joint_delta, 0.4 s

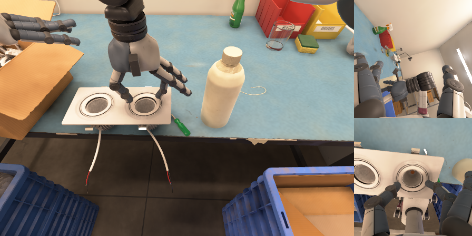R joints 141 1 81 83 110 84 -23, 595 91 866, -1 0 -100, 22 -98 0, 53, tips 0 -36 145, 23 102 129, 0 34 147, -23 103 129. L joints 87 84 125 117 20 -25 53, 663 253 1052, 57 -80 20, -34 -1 94, 126, tips 0 76 145, 23 -100 131, 0 -74 147, -23 -100 132. Torso joints 44. Camera 308 2 1158, 60 2 -80, 3 -100 0

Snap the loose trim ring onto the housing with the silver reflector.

R509502506502505506502517t500488500i500500500m500512500r500500500 L499500500500501500499500t500500500i500497497m500500500r500496496
